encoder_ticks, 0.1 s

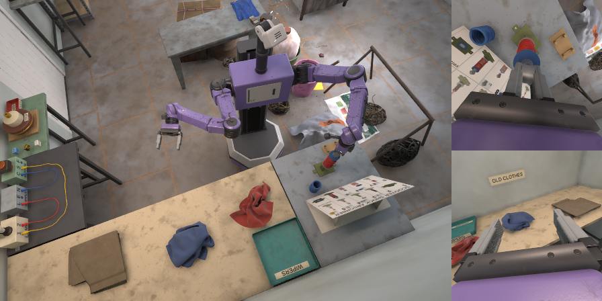R joints 99 -11 -95 136 -75 145 -154, 385 -561 318, 97 -24 -10, -24 -97 4, 94. L joints 131 43 55 81 83 110 -138, 559 286 241, 0 0 -100, -75 66 0, 20. Torso joints 679. Base. Camera 995 -277 1488, -41 0 -91, 17 98 -8
3174,1927,965,3596,1193,3696,301,94,3536,2536,2676,2967,2995,3305,479,20,679,0,0,2048

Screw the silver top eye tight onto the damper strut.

3174,1927,965,3596,1193,3696,301,94,3537,2538,2677,2974,2991,3300,485,46,679,0,0,2048
